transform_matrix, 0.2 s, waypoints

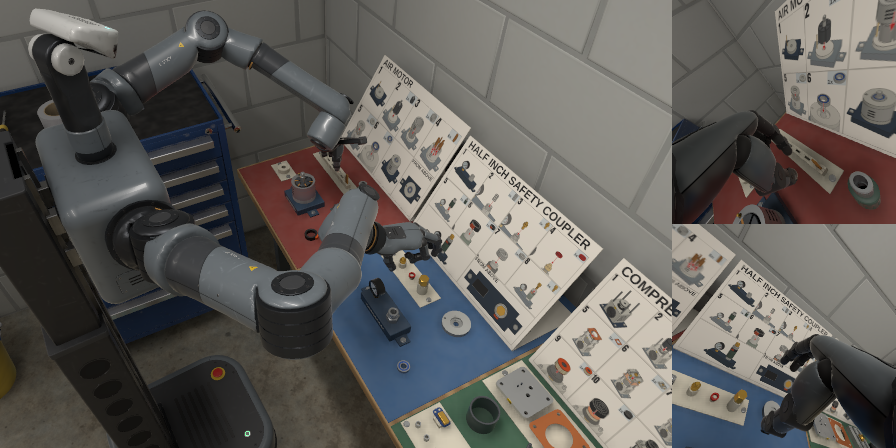R 555 -286 998, 33 -8 -94, 90 -26 34, 78, tips 17 -1 123, 28 94 125, 6 94 125, -13 40 67. L 630 153 927, 10 2 -99, -46 -88 -6, 9, tips 17 -28 124, 25 -64 125, 6 -44 75, -13 -40 67. Base. Camera 28 -845 1861, 36 60 -71, 86 -52 0
right matrix: 0.273 0.905 0.328 0.555 0.962 -0.260 -0.082 -0.286 0.011 0.338 -0.941 0.998; gripper: 0.078; thumb: 0.017 -0.001 0.123; index: 0.028 0.094 0.125; middle: 0.006 0.094 0.125; ring: -0.013 0.040 0.067
left matrix: 0.881 -0.462 0.105 0.630 -0.466 -0.885 0.016 0.153 0.085 -0.063 -0.994 0.927; gripper: 0.009; thumb: 0.017 -0.028 0.124; index: 0.025 -0.064 0.125; middle: 0.006 -0.044 0.075; ring: -0.013 -0.040 0.067
base: 0.000 0.000 0.000

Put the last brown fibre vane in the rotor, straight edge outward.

right matrix: 0.259 0.908 0.330 0.555 0.966 -0.250 -0.071 -0.285 0.018 0.337 -0.941 0.999
left matrix: 0.464 -0.872 0.156 0.653 -0.884 -0.468 0.008 0.148 0.066 -0.141 -0.988 0.887; index: 0.026 -0.064 0.125; ring: -0.013 -0.040 0.066
